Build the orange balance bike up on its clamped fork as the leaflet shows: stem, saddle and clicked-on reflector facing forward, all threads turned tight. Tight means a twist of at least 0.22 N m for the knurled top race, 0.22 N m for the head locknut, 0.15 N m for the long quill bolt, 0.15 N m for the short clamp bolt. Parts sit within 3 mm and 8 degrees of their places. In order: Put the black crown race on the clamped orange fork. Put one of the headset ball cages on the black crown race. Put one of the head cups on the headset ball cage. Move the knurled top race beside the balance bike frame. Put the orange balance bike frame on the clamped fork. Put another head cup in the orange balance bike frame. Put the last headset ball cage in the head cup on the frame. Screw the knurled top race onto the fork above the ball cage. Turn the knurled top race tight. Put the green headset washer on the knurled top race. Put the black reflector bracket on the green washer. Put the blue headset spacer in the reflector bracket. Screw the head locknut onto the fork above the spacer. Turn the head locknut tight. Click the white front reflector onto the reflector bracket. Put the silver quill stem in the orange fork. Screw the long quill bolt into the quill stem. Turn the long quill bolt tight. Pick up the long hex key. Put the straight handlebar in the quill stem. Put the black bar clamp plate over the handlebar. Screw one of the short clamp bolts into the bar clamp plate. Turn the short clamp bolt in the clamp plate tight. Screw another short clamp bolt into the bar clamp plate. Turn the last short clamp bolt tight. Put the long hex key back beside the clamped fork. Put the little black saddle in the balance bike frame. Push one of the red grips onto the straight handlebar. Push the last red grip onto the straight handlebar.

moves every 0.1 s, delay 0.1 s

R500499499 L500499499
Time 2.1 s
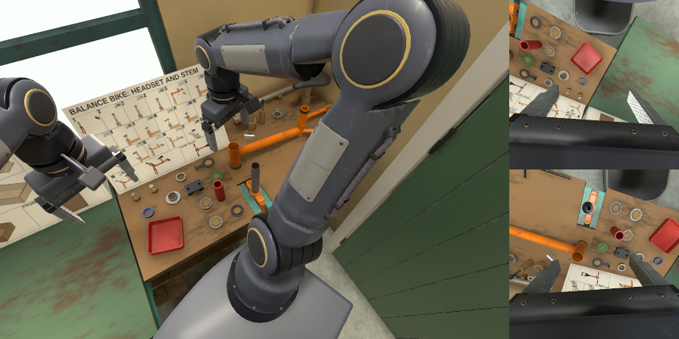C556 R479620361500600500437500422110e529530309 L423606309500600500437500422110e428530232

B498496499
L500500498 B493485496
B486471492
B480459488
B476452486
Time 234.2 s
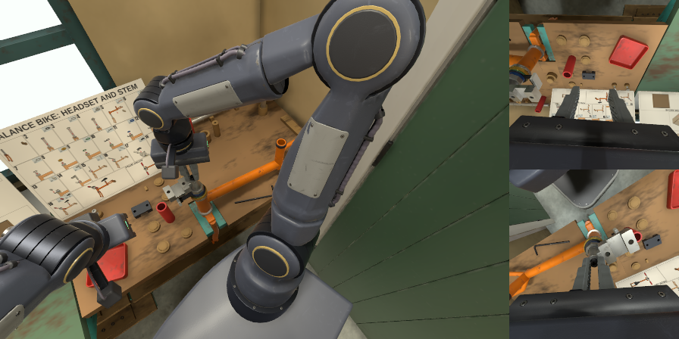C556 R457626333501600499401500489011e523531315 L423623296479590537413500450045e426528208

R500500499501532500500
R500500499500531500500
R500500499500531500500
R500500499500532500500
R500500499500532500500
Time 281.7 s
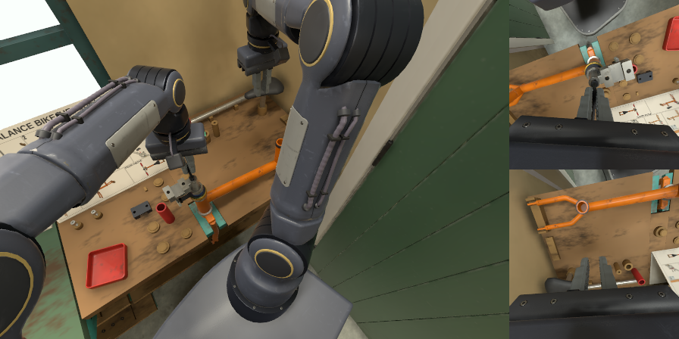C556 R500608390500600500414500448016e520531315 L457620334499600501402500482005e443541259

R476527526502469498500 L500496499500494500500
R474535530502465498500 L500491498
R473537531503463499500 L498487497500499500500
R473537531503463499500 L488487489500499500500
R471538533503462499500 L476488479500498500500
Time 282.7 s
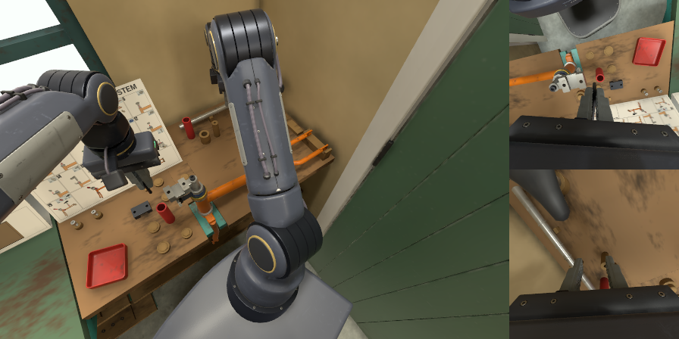C556 R471644424498600509519509402036e491551347 L435610317500600501404500471005e434533242

R469536533502479501500 L455489463499497500500
R471534531503481501500 L456492464500497500500
R474531528503482501500 L456496463500497501500
R483524519502488501500 L459500466499497501500
R491519510501494500500 L464503470
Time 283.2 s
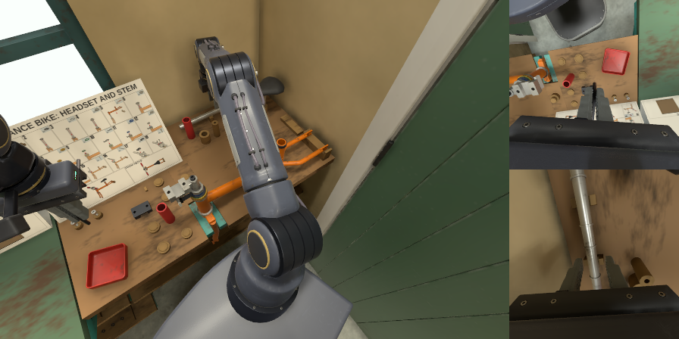C556 R457662439494599509551511415036e484578363 L413607300500600501406500466005e426529224

R496509503501498500500 L473504477500499500500
R499502500 L483503485
L492501493
L498500497
hold
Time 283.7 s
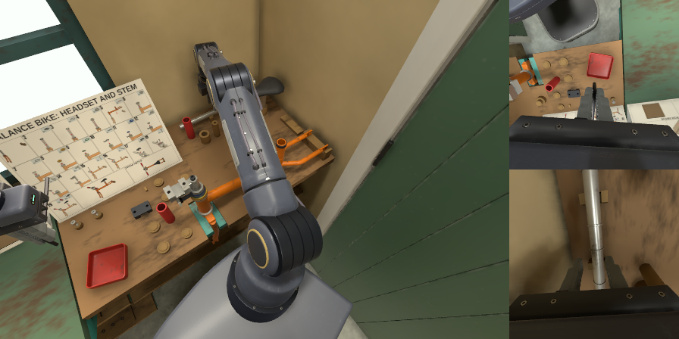C556 R455667442494599510556512418036e483585366 L400608290500600500407500464005e423529217

hold
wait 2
R501505499
R501512499
R501517498
R500516498
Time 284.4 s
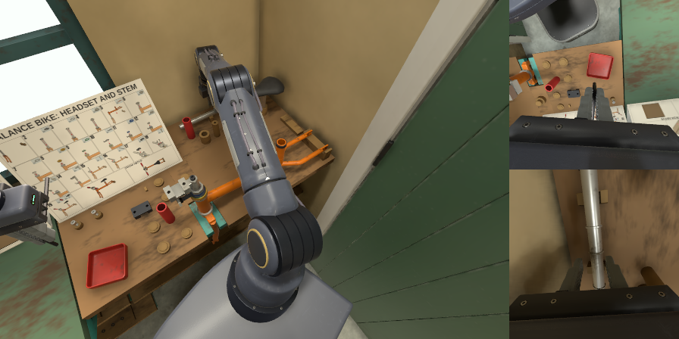C556 R455671443494599510556512418036e483587366 L401608290500600500407500464005e423529217

R500514498
R500510499
R501506499
hold
hold
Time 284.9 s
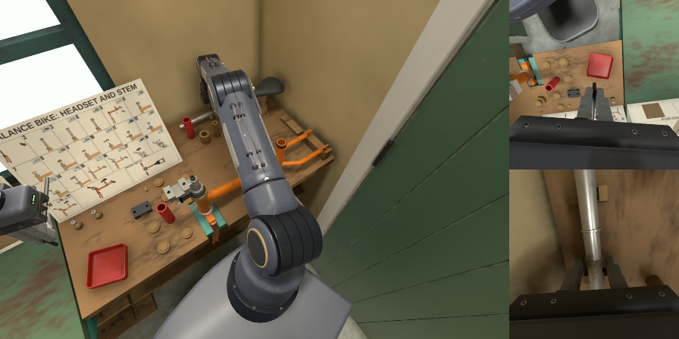C556 R455677442494599510556512418036e482591367 L401608290500600500407500464005e423529217

R500499498500500500474
hold
hold
hold
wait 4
R500487499
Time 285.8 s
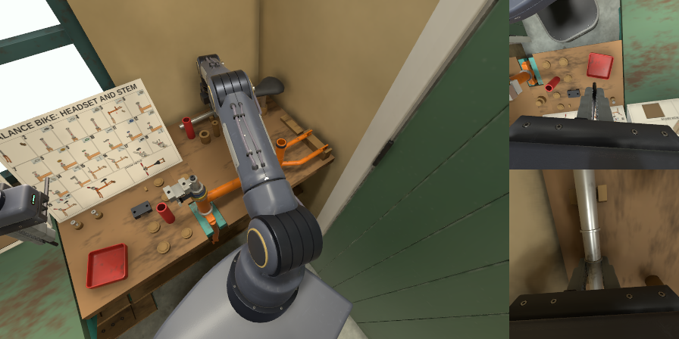C556 R455678442494599510556512418021e482591367 L401608290500600500407500464005e423529217

R500474499
R500459497 L500499498
R500450493
R499442489501502500500e498463485
R499441484500506500500
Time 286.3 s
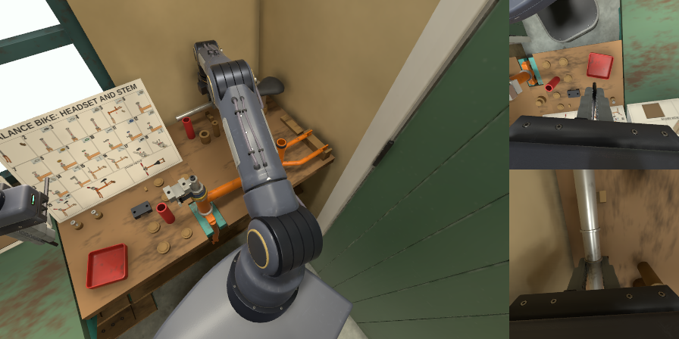C556 R455663441493599510556512418021e484581364 L401608290500600500407500464005e423529217

R498446474500515500500
R497453464500525500500
R496464456500533499500
R496472451500537499500
R496478450500538500500
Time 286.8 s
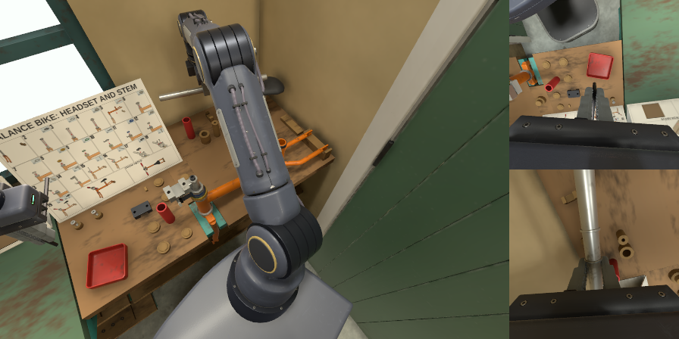C556 R454639429496599512530513405021e483556349 L401608290500600500407500464005e423529217

R496479450499538500500
R495479450499538500500
R496480449499538499500e495479463
R496480446499538499500
R494481443500536499500
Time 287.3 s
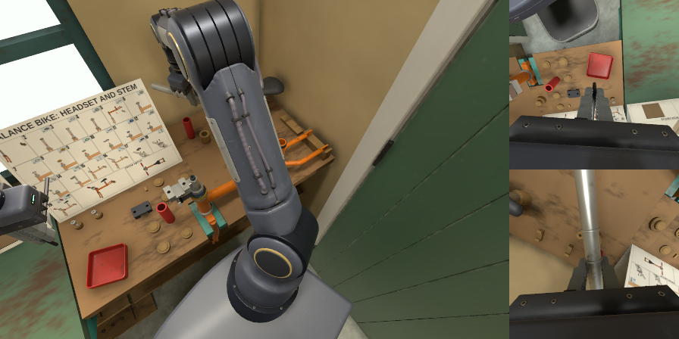C556 R451626401505599511455512412021e482540328 L400608290500600500407500464005e423529217

R494485441500529499500
R494490440499521499500
R494496439499512499500
R493500437500506500500
R494502438e518490475
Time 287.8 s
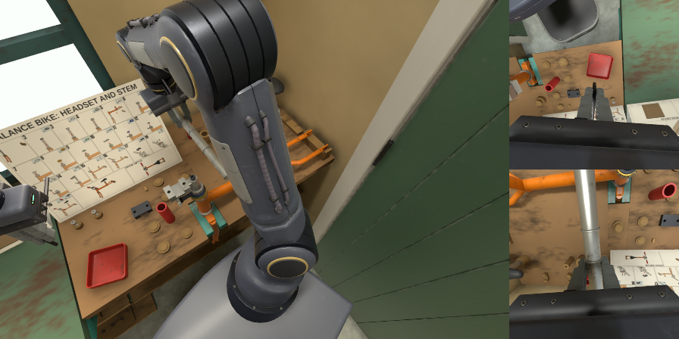C556 R447620370510599507419512442021e488531310 L400608290500600500407500464005e423529218

R494502439499500499500
R494502442
R494503448
R496506464
R498508480
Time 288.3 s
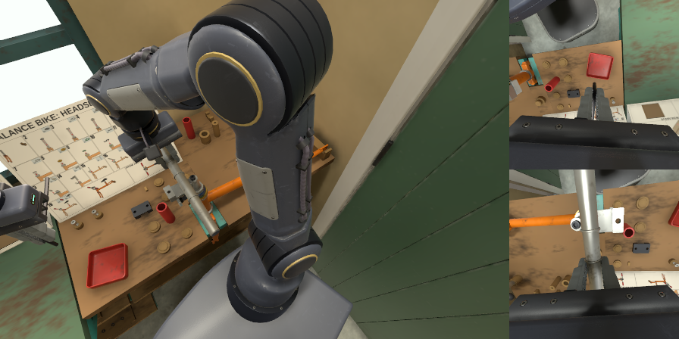C556 R444622339510599507418512444021e497527299 L400609290500600500407500464005e423529218

R500506492
hold
hold
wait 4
R502499500
hold
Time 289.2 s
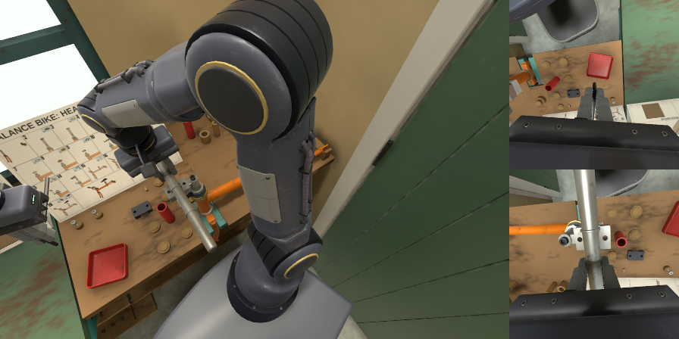C556 R443625334510599507418512443021e497527298 L400609290500600500407500464005e423529218

hold
hold
hold
R501501500
R501503500
R501504499
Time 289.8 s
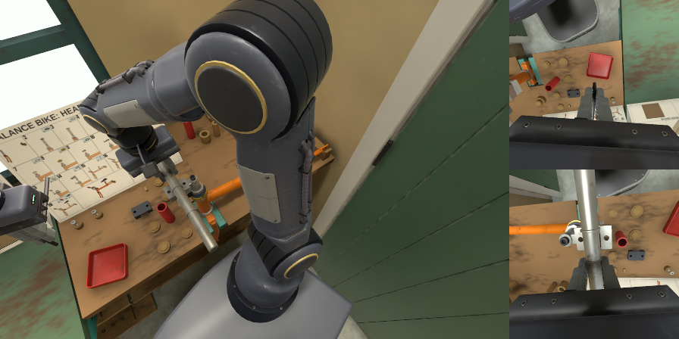C556 R443625334510599507418512443021e497527298 L400609290500600500407500464005e423529218

R500503499
R500503499
R501504499
R501504499
R501504499
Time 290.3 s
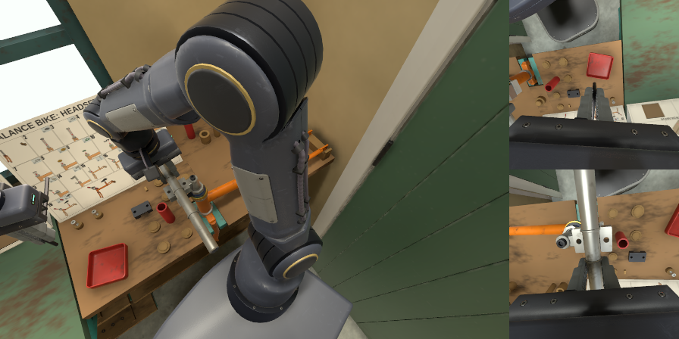C556 R443628334510599507418512444021e495527298 L400609290500600500407500464005e423529218

R501504499
R501498499
hold
hold
hold
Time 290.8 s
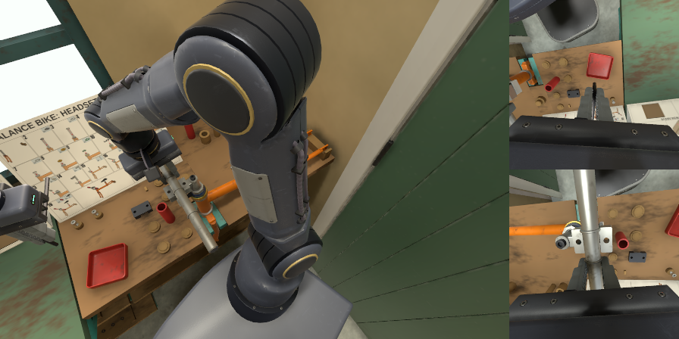C556 R443628334510599507418512443021e495527298 L400609290500600500407500464005e423529218

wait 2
R500495499
R501491499
R501490499
R501491499
hold
